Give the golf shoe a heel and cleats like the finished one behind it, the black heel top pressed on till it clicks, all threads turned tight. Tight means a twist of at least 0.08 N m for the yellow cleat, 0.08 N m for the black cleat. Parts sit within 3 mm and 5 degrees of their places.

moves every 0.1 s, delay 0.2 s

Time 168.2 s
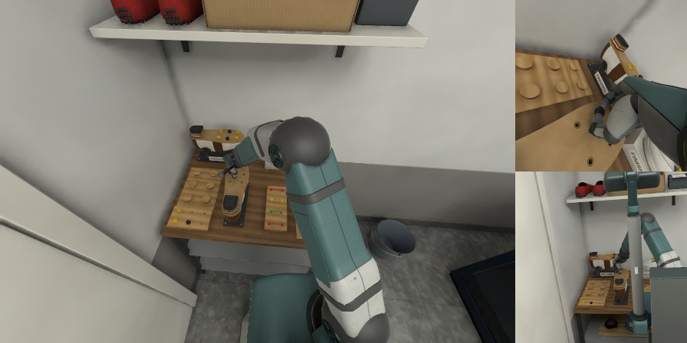C550 R471666394500600500454500589006t518531607i518561608m507544563e517552314 E505550

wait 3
Rt501505498i501496498m500500501
Rt501498500i500504500m500500502
Rt499497500i501505500m500500503
R500501500t495498500i505504500m500500503
Rt491500500i509500500m500500503
Rt488502500i510497500
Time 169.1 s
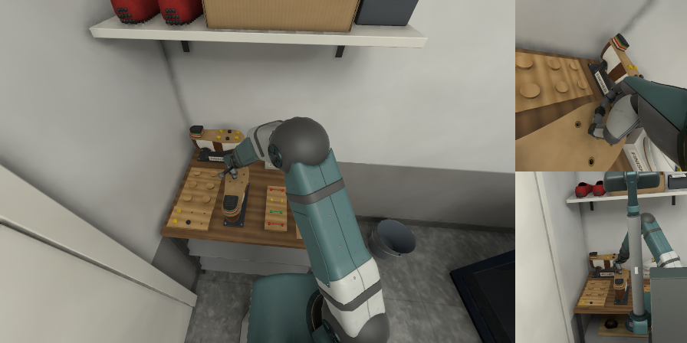C550 R471667394500600500454500589011t517529607i519565608m507544566e517552314 E505550

Rt491503500i507495500m500500502
Rt498506499i502493499
Rt504510498i496490497
Rt508512497i494489496m500500501
Rt508508498
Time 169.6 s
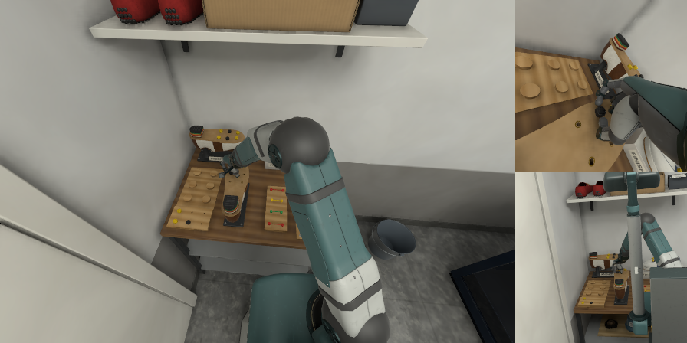C550 R471667394500600500454500589002t507534606i528558607m507544569e517552314 E505550

Ri495493496
Rt508507496
Rt508507496i495493495
Rt509508495i496492495m500500501
Rt509509495i496492495
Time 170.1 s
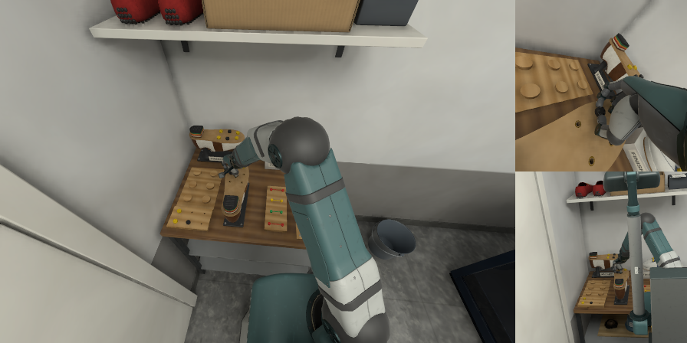C550 R471667394500600500454500589003t511534607i525558609m507544569e517552314 E505550

Ri496492495
Rt508509495
hold
Rt503498499i498501499
R499500500t502497499i498504499
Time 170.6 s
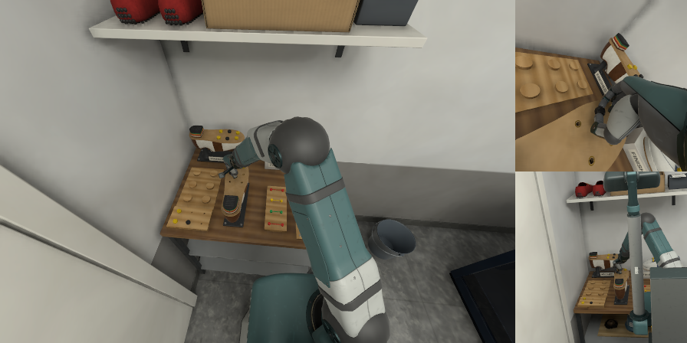C550 R471667394500600500454500589005t518532607i519560609m507544570e516552314 E505550

Rt502497500i499505500
Rt498498500i502503500
Rt492500500i507501500
Rt488501500i511497500
Rt488503500i510496500
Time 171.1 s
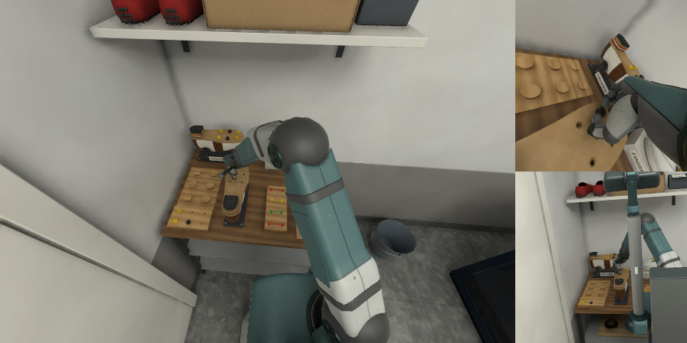C550 R471667394500600500454500589011t517529607i520565608m507544570e517552314 E505550

Rt494504499i505494499
Rt501508499i498491498
Rt507512497i494489496
Rt509509498i494491496
hold
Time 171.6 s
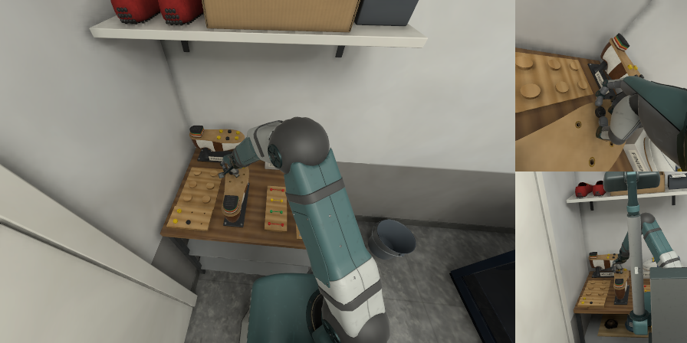C550 R471667394500600500454500589002t508534607i528557608m507544570e517552314 E505550

Rt508508496
Rt507508496i495492495
Rt508509495
Rt508509495i495492495
Rt508510494
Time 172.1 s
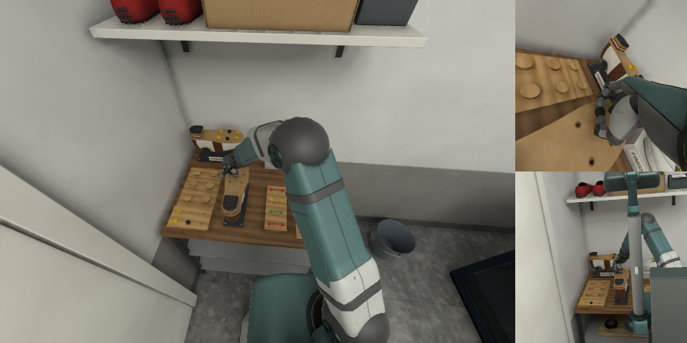C550 R471667394500600500454499589004t512533608i524560609m507544570e517552314 E505550

Rt507510494i497490494
Rt506510494
Rt503499499i498500499
Rt501498499i499503499
Rt501497500i499505500
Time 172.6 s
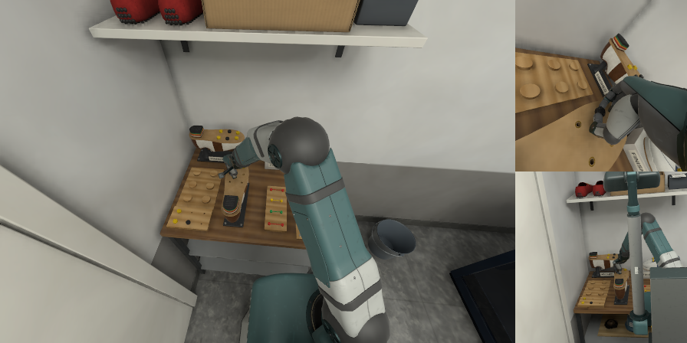C550 R471667394500600500454499589006t519532607i518561609m507544570e516552314 E505550

Rt499498500i500504500
Rt494499500i505502500
Rt489501500i510498500
Rt488502500i512496500
Rt492504500i508494500
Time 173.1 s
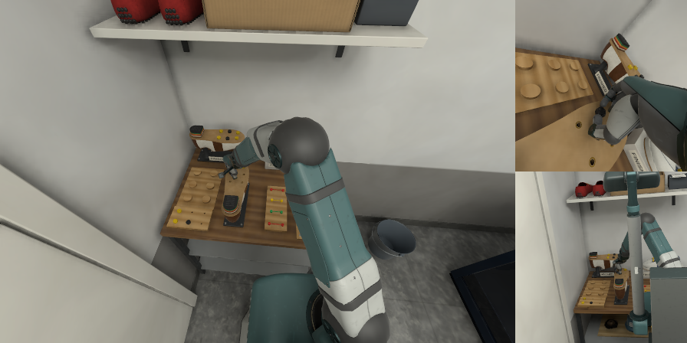C550 R471667394500600500454500589011t514529607i522565609m507544570e517552314 E505550

Rt499507499i501492498
Rt505511497i495489496
Rt507512496i493489495
Rt508508497
Ri495492496
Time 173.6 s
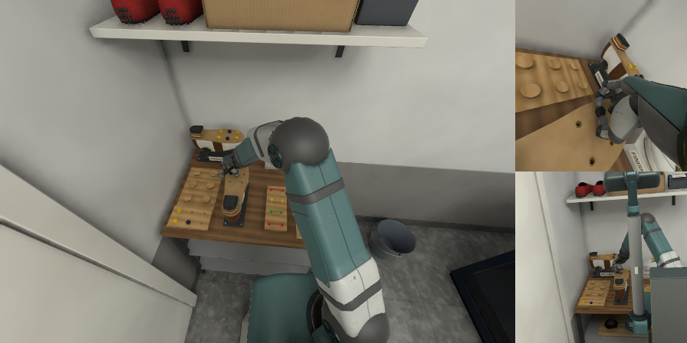C550 R471667394500600500454500589001t508535607i528557608m507544570e517552314 E505550

Rt509508496i495492495
Ri494492495
Rt509509495
Ri495492495
R501501501t508510494i496490494
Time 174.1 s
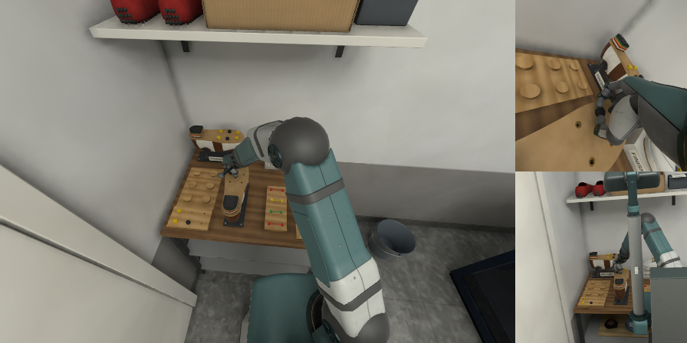C550 R471667394500600500454499589005t513533608i523560609m507544570e516552314 E505550

Rt507510494
Ri500490495
Rt501499499i500502499
Rt500497499i499505499
hold
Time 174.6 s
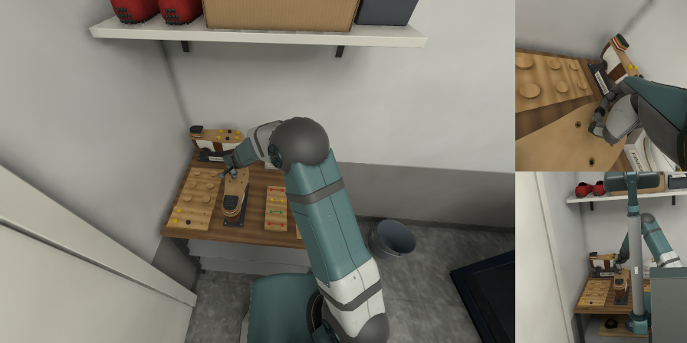C550 R471667394500600500454499589006t520531607i518561609m507544570e516552314 E505550

R500500500t496498500i503503500
Rt491500500i508500500
Rt487502500i511497500
Rt489503500i509495500
Rt495505499i503493499
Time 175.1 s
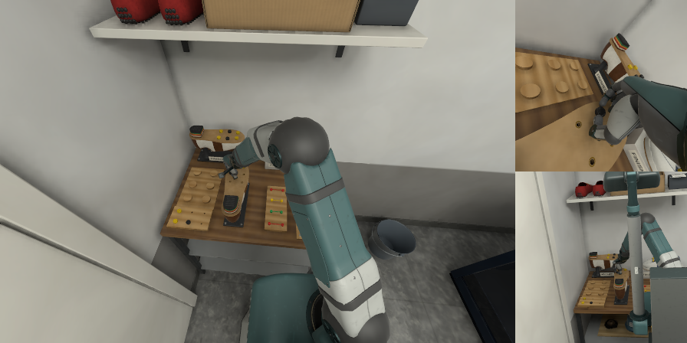C550 R471667394500600500454500589010t512529607i525565608m507544570e517552314 E505550

Rt503509499i498491498
Rt507512497i494489496
Rt508509498
Rt508508497
Rt509508496i495492495
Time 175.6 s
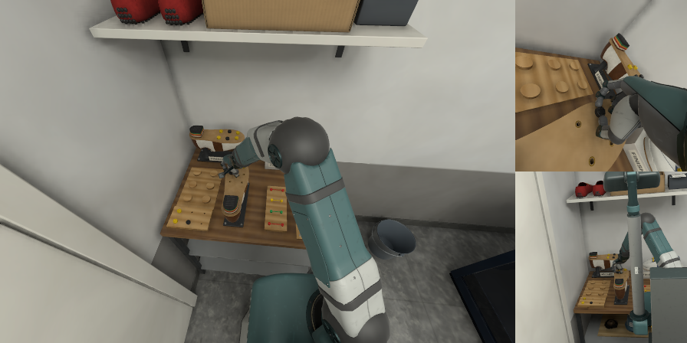C550 R471667394500600500454500589002t508534607i527558609m507544570e517552314 E505550

hold
Rt509509495i495492495
Ri495491495
Rt508510494
Rt507510494
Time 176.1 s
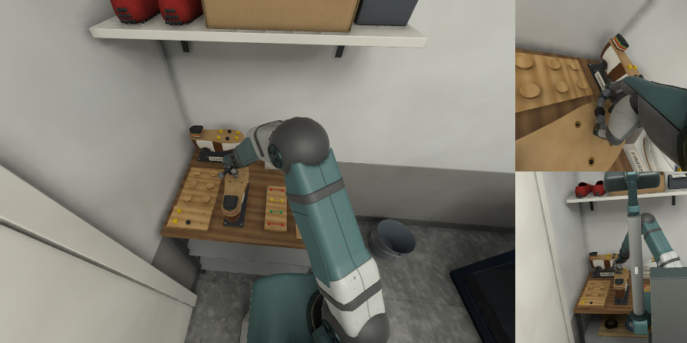C550 R471667394500600500454500589005t514532608i523560609m507544570e516552314 E505550

Ri499490494
Rt502499499i498500499
Rt502498499i499503499
Rt501497499i499505499
Rt498498499i501504499
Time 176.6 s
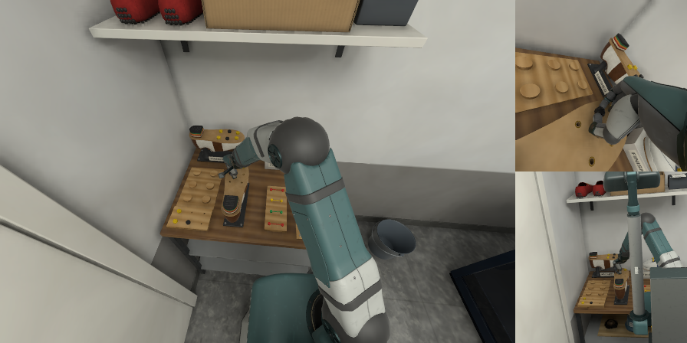C550 R471667394500600500454500589008t519531607i518562609m507544570e517552314 E505550

Rt493499500i506501500
Rt488501500i510498500
Rt488503500i511496500
Rt493504500i506495500
Rt501508499i500492498
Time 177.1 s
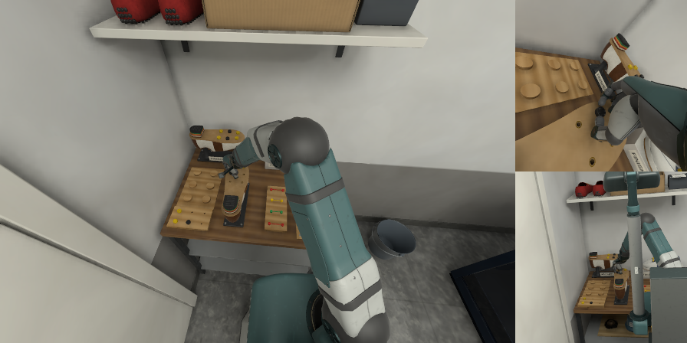C550 R471667394500600500454500589009t509530607i527564608m507544570e517552314 E505550

Rt506511497i495489496
Rt507512497i494489496
Rt508508497
Ri495492496
Rt509508496i494492495
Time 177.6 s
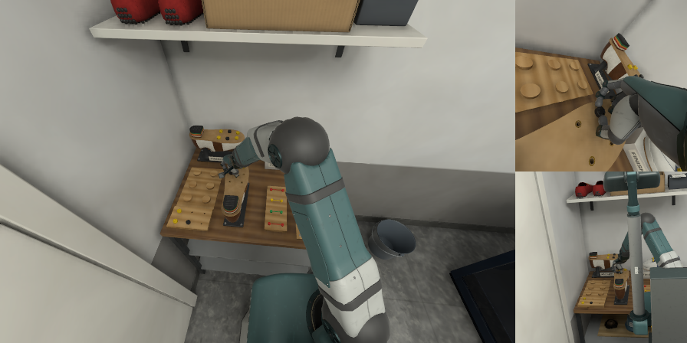C550 R471667394500600500454500589002t508534608i528558609m507544570e517552314 E505550

R500502500t509509495
Rt509509495
Rt509510494i496491494
hold
Rt507510494
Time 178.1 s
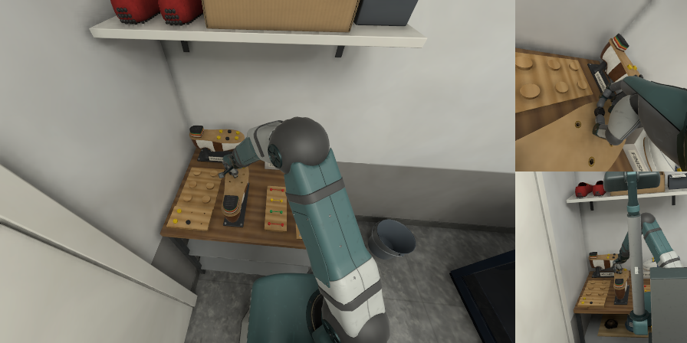C550 R471667394500600501454499589005t514532608i523560609m507544570e516552314 E505550

Ri500490495
Rt502499499i499502499
Rt501497499i498505499
R499501500t500497499
Rt495498500i503503500
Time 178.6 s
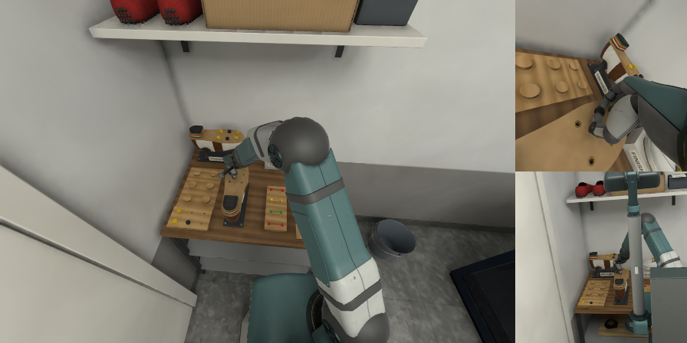C550 R471667394500600500454500589008t519531607i518563608m507544570e516552314 E505550

R501500500t490501500i509499500
Rt487502500i512496500
Rt491503500i509495500
Rt497506499i502493499
Rt504510498i496490497
